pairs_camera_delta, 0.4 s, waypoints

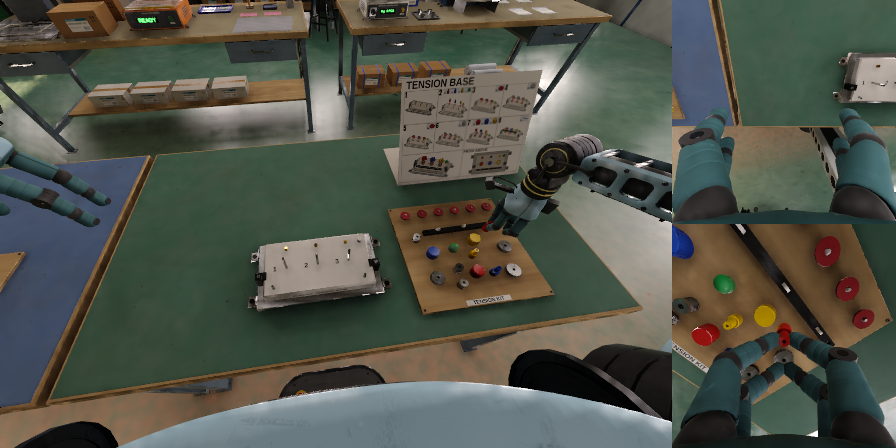R 413 6 614, 0 57 82, 51 -70 50, 6, tips 19 -11 131, 19 11 131, -19 6 129, -19 -6 129. L -401 -15 329, 0 58 81, 99 -11 8, 112, tips 19 66 131, 19 -66 131, -19 -66 131, -19 66 131. Base. Camera 570, 0 -58 -81

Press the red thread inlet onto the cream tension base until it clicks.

R: position x=-162 y=+0 z=-29 rotation rx=-0.4 ry=-2.0 rz=-2.9 grip=-6 thumb thumb_x=+0 thumb_y=+7 thumb_z=-2 index index_x=+0 index_y=-12 index_z=-5 middle middle_x=+0 middle_y=-5 middle_z=-3 ring ring_x=+0 ring_y=+5 ring_z=-3 | L: position x=-1 y=+0 z=+1 rotation rx=+0.0 ry=+0.0 rz=+0.0 | base forward=+0 left=+0 turn_left=+0.0
